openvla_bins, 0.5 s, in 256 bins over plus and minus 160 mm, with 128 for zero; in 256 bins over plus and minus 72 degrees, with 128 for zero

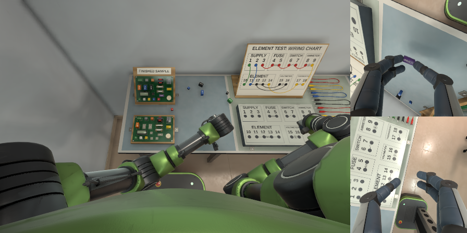R 549 84 672, 43 43 80, 30 77 -57, 34, tips 0 -26 145, 12 25 146, -12 25 146. L 193 92 855, 35 14 93, -88 38 28, 17, tips 0 18 145, 12 -19 146, -12 -14 144. Base. Head 0 65. Camera 851, 0 -42 -91

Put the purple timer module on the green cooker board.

128 128 128 128 128 128 68 128 128 128 128 128 128 128 128 128 74 118 121 118 122 38 4 128 128 128 128 129 127 128 128 128 128 128 128 128 128
